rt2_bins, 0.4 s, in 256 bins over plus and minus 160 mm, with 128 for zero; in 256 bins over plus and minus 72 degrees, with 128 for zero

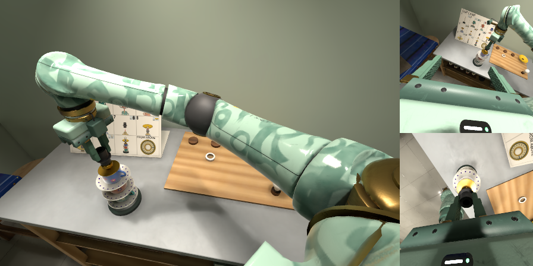R 560 -56 250, 0 1 -100, 46 -89 -1, 26. L 385 279 469, 70 -48 -53, -56 -83 1, 110. Base. Head -39 40. Camera 134 -53 597, 59 -48 -64, -63 -78 0

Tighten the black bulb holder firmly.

0 128 128 128 127 129 50 255 128 128 128 128 128 128 0 128 128 128 128 128
